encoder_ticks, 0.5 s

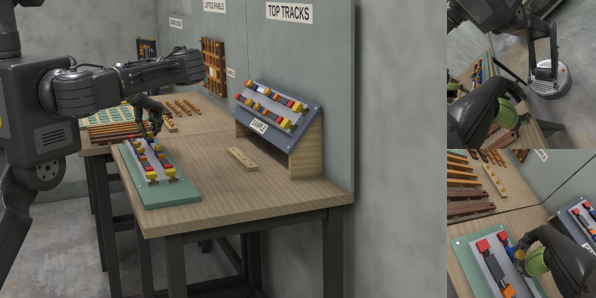R joints 94 15 -99 105 55 -87 101, 479 12 67, -1 0 -100, 99 -13 -1, 17, tips 15 31 124, 23 62 125, 7 64 125, -10 42 56, -22 42 51. L joints 87 62 -91 86 124 -97 -106, 403 322 65, 0 0 -100, 66 75 0, 30, tips 15 -24 124, 24 -69 125, 6 -70 125, -10 -40 66, -21 -39 60. Torso joints 382. Base. Camera -781 -1276 516, 75 59 -28, 60 -80 -6
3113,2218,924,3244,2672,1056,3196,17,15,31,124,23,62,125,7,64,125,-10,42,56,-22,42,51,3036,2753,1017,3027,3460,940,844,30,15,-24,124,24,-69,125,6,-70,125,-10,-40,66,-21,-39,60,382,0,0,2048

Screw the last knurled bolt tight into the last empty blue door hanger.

3136,2148,896,3182,2737,960,3379,26,15,26,124,24,68,125,7,68,125,-10,42,56,-21,42,51,3036,2752,1016,3030,3459,943,846,30,15,-24,124,24,-69,125,6,-70,125,-10,-40,66,-21,-39,60,383,0,0,2048
